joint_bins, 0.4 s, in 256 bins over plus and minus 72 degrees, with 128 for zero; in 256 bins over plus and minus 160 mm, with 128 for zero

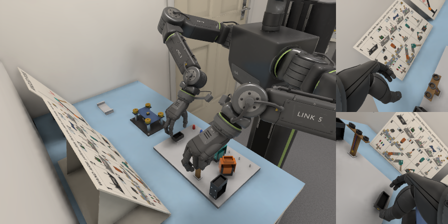R joints 110 7 -117 112 57 -59 99, 445 85 54, 0 0 -100, 93 37 0, 58, tips 12 4 104, 20 74 106, 5 74 105, -8 34 56, -18 32 50. L joints 105 83 -96 123 72 -68 43, 472 339 149, 0 0 -100, -100 0 0, 32, tips 13 -17 105, 20 -62 105, 5 -62 105, -9 -34 56, -18 -33 50. Torso joints 568. Base. Camera 634 656 557, -21 -79 -57, -96 29 -4

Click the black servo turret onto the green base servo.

121 129 129 127 122 125 128 183 128 128 128 128 128 128 128 128 128 128 128 128 128 128 128 128 128 128 128 128 128 128 102 128 128 128 128 128 128 128 128 128 128 128 128 128 128 128 128 128 128 128
